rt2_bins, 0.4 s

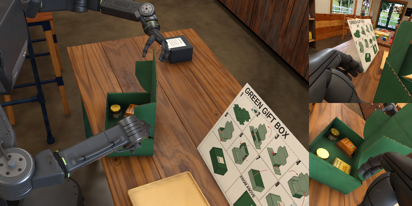R 492 -200 929, 3 14 -99, 21 97 14, 62, tips 12 2 104, 20 76 105, 5 77 105, -8 33 55, -18 33 50. L 560 183 992, -34 -73 -59, -85 50 -13, 59, tips 13 -3 105, 17 -74 105, 3 -76 106, -10 -73 102, -22 -72 92. Base. Camera 498 -998 1759, 5 76 -64, 100 -4 3

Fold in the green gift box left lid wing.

0 128 128 128 128 128 128 59 128 128 128 128 128 128 128 128 128 128 128 128 128 128 128 123 105 102 126 145 147 110 128 125 128 128 130 128 128 129 128 128 126 128 127 126 128 128 128 128
